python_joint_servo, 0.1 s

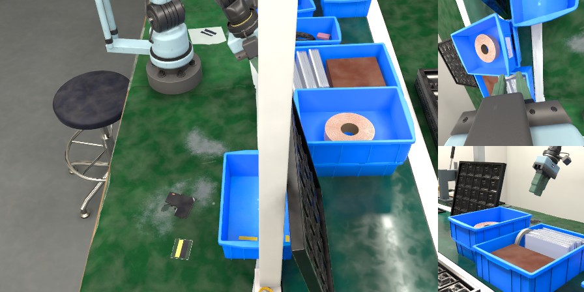R joints -45 -13 102 19 69 34, 214 305 211, 4 47 -88, 14 -88 -46, 24. Camera 1104 389 927, -67 -17 -73, -18 98 -6
arm.servo_j([-0.787, -0.219, 1.787, 0.324, 1.202, 0.596])
arm.gripper.move(0.024)

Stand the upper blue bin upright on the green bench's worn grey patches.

arm.servo_j([-0.839, -0.194, 1.833, 0.347, 1.148, 0.327])
